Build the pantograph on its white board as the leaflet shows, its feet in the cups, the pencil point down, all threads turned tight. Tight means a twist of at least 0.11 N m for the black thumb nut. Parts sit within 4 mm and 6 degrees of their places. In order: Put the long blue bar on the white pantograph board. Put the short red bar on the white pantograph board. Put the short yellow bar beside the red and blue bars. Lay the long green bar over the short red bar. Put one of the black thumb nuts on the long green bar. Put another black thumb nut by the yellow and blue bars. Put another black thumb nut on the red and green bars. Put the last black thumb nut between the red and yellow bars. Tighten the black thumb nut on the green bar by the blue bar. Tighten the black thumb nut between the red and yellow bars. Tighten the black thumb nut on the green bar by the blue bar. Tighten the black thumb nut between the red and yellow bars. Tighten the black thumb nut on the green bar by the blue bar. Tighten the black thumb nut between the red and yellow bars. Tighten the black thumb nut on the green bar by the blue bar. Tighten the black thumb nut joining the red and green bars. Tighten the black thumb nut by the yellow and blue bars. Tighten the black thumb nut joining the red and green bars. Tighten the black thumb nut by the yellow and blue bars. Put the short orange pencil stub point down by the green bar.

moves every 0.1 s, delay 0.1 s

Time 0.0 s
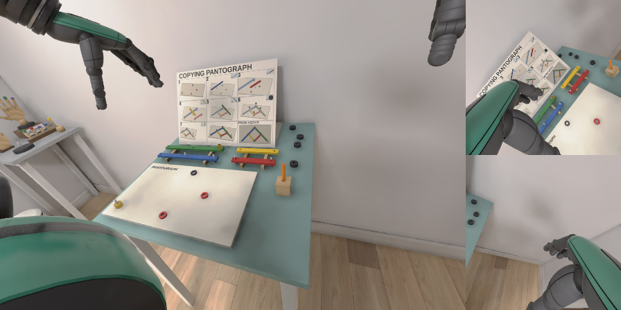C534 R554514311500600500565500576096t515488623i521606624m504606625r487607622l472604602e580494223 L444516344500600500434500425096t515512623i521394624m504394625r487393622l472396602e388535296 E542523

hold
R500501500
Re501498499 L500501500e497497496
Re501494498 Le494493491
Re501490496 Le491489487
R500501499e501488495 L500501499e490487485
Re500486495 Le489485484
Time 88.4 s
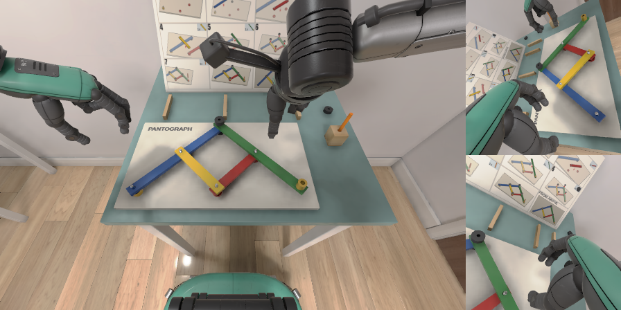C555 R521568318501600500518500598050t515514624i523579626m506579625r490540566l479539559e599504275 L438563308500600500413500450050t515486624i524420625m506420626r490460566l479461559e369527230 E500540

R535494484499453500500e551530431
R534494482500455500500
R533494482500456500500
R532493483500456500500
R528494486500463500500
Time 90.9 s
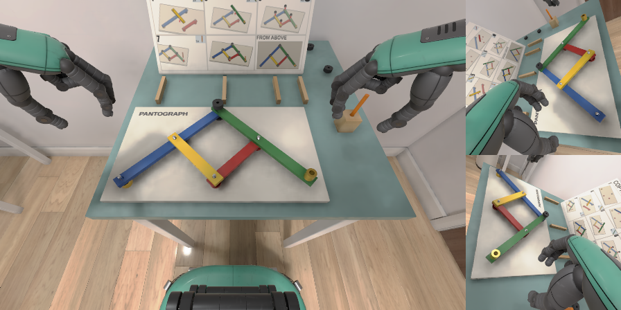C558 R547553302500600499415501553050t515514624i523579626m506579625r490540566l479539559e625523232 L438553303500600500413500450050t515486624i524420625m506420626r490460566l479461559e369525228 E500540

R507510549495522504500
R509512557495527505500
R509513561495529506500
R509513563496530506500
R510513563497530507500
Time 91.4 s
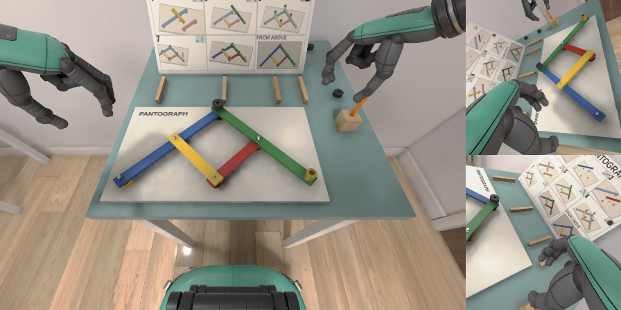C558 R551560331489599491449502586050t515514624i523579626m506579625r490540566l479539559e621517248 L438553303500600500413500450050t515486624i524420625m506420626r490460566l479461559e369525228 E500540

R510513563498530507500e485490532
R510513563499530508500e481490532
R510512563500530508500
R510513562500531508500
R510514562501531508500
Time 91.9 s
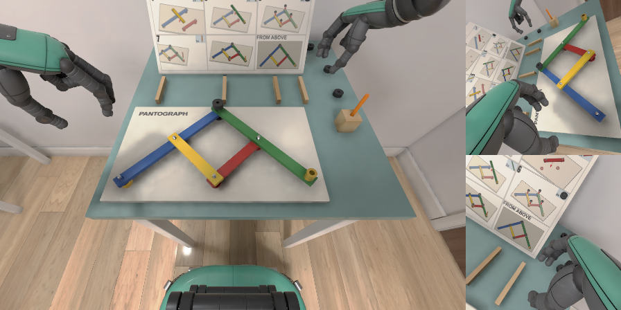C558 R555566360474596496493502600050t515514624i523579626m506579625r490540566l479539559e613514262 L438553303500600500413500450050t515486624i524420625m506420626r490460566l479461559e369525228 E500540

R509513562502531508500e469501535
R509513561503530508500e464501536
R509512560504530507500
R508512556504528506500
R506510550505525505500
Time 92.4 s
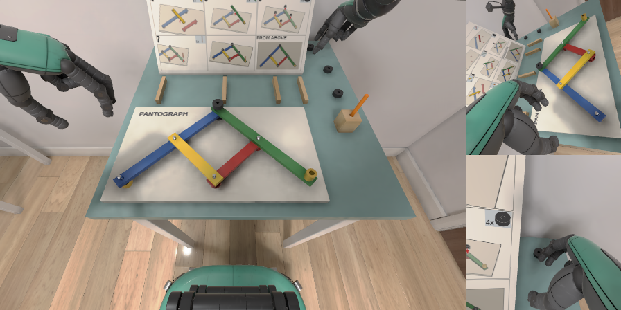C558 R559573391464592515544502590050t515514624i523579626m506579625r490540566l479539559e596516280 L438553303500600500413500450050t515486624i524420625m506420626r490460566l479461559e369525228 E500540

R505507537504519504500
R503505524503513503500
R502502512502507501500
hold
hold
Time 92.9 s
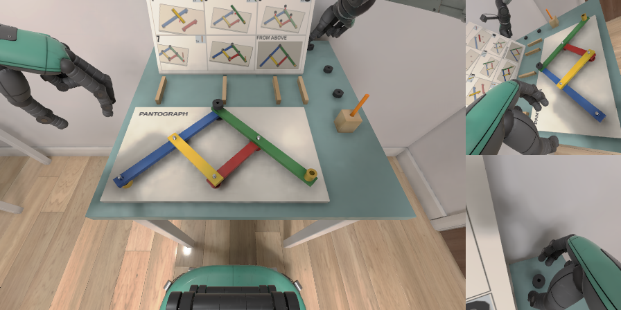C558 R561576406465589528564501577050t515514624i523579626m506579625r490540566l479539559e580522290 L438553303500600500413500450050t515486624i524420625m506420626r490460566l479461559e369525228 E500540

hold
hold
hold
R500504499t500506500i500494500m500495500 L492497502500503500500
R500508499t500511500i500489500m500489500 L482494505500507500500
R501512499t500512500i500487499m500488500 L469490509500512500500
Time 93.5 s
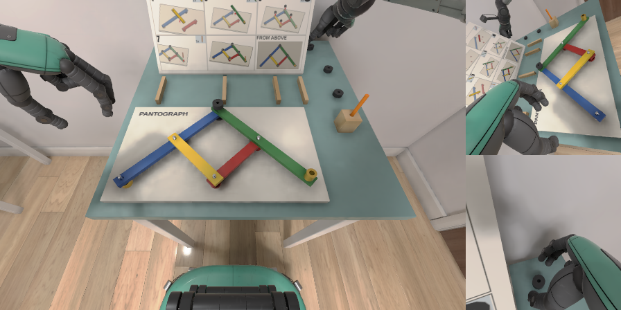C558 R561576406465589529564501577048t515515624i523578626m506578625r490540566l479539559e580522290 L437553304500600500413500451050t515486624i524420625m506420626r490460566l479461559e369525228 E500540

R500511500t500511500i500487499m500488500 L461487512500516501500
R500510500t500509500i500494500m500495500 L458486513500517501500
R500509500t500503500i500496500m500495500 L461487512500516500500
R500506499501500500500t500503500m500497500 L469490509499513500500
Rt500502499m500498499 L480493506499509501500
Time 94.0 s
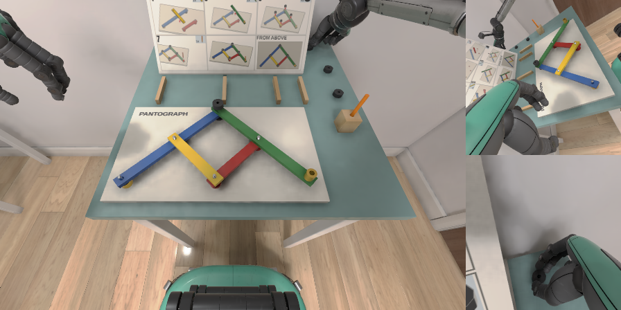C558 R561582406465589529564500577019t515529624i524563625m506564625r490540566l479539559e580525290 L417546309501600500403501477050t515486624i524420625m506420626r490460566l479461559e370526233 E500540

Rt500506498i500497499m500498499r500500498l500501499 L491496503
Rt500508498i499495499m500497499r500500497l500501498 L497498501
Rt500509498m500496499
R500499500t500509498i499495499m500495499r500500497l500500497
R500490500t500510497i499494498m500495498e500492500
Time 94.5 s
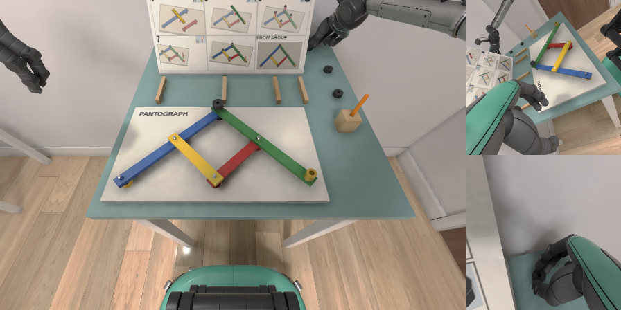C558 R561582406465589530564500577016t516531624i523562625m506563625r490540563l479540557e580525290 L413545311500600499402499482050t515486624i524420625m506420626r490460566l479461559e370526235 E500540

R500480496t501511497m500494497r500500497l500501498e506486497 Le499497499
R500479480t500511497m500492497l501501498e524477486
R501485460t500512497i499495499m500491497r500500497l501501498e540474476
R501494444t500513496m499491496l500501498e549476465
R501498435t501514496i499494498m499490496r500501497l500501498e549484461
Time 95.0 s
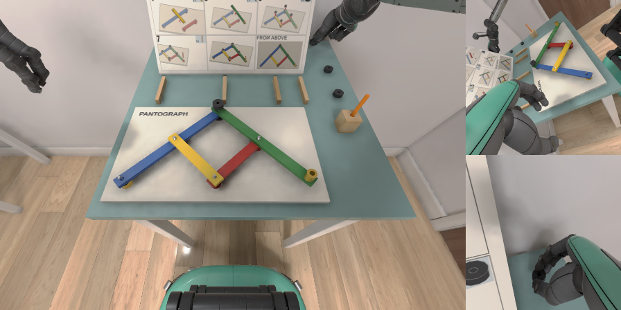C558 R561575398465589530564499577013t516533624i523559625m506563625r490540560l479540554e589517285 L413545311500600499402499482050t515486624i524420625m506420626r490460566l479461559e370525235 E500540

R499500431499499501500i499493498m499489496l500501498e546491458
R498499431499498501500t500513496m500490496e541496457
R491500432499493500500t500511497i500495499m500492497r500501499e537509457
R483498435499486500500t499509497m500493497l500500499
R470496443499475500500t499507498i500497499m500494498r499501499
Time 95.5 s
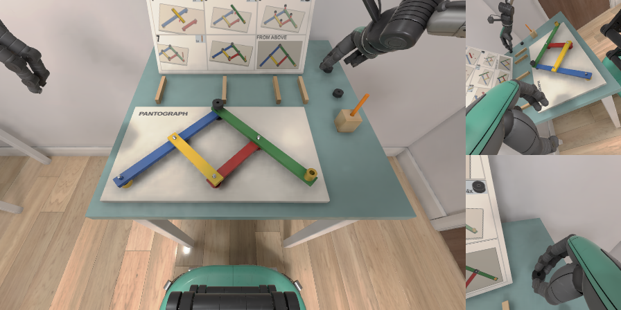C558 R560574365464589529562499579013t516533624i523559625m506562626r490541557l478542552e611513264 L413545310500600499402500482050t515486624i524420625m506420626r490460566l479461559e370525235 E500540

R457493453499465500500t498504499i500500499m500495498r499501499
R446492463499457500500t498503500i500501500m500496499r500501500l500500501
R441491470499453500500t498502499r500500502l501499502
R438490474500451500500t499503499i500499500r500499503l501499503e489491519
R437490475500450501500t500502499i500499500r500499503e482491528
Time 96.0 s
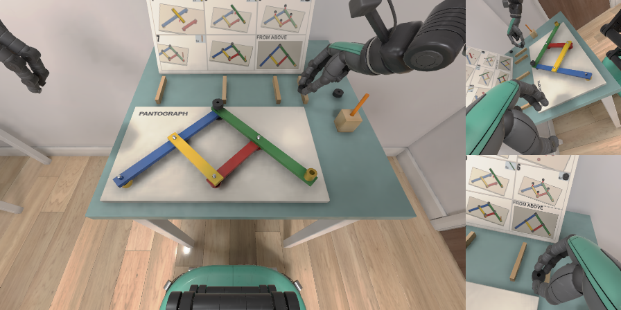C558 R538571341455589502506501600014t515531624i524559625m506563626r490543557l478541552e617516255 L413545310500600499402499482050t515486624i524420625m506420626r490460566l479461559e370525235 E500540

R437490475500450501500m500497499r500499502l500499502
R436491474500451501500t500503499m500497498r500499502
R435491474500451501500t500505499m500496498
R434490473500450501500e450511550
R433490472500450501500t500507498i499498499m500495498r500501499e439510549
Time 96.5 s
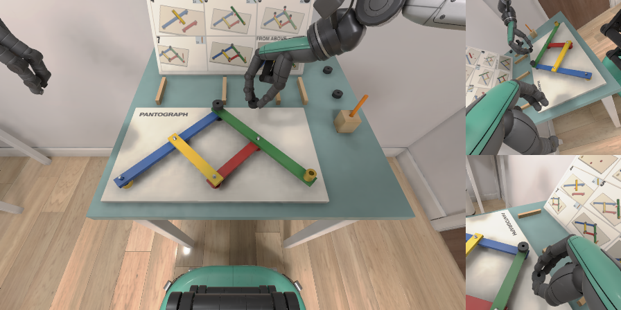C558 R507567326469589466429502570014t515531624i524558625m506562625r490541561l478540555e604516273 L413545311499600499402499482050t515486624i524420625m506420626r490460566l479461559e370525235 E500540

R433490471499451501500r500501498l501501499e428510545
R437491472499454501500t500505499i500499500e422509537
R442492474500458501500t500506499e419507527
R455497479500467501500t500509498i499497499m500493497r500501498l500501498e432506515
R469503485500478500500t500508498m500494498
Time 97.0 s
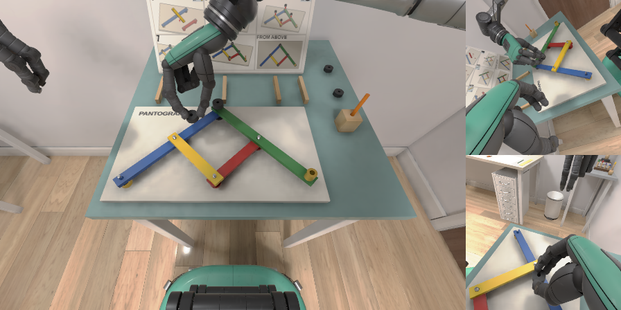C558 R476562312504588453400501494014t515531624i524558625m506562625r490542559l479541554e568520293 L413545310499600499402499482050t515486624i524420625m506420626r490460566l479461559e370525235 E500540

R485506492500488500500t500506499i500499499m500495498r500501498
R495504497t500504499m500496498
Ri500499500r500499501l500499501
Rt499503499m500496499r500499502l501499502
hold
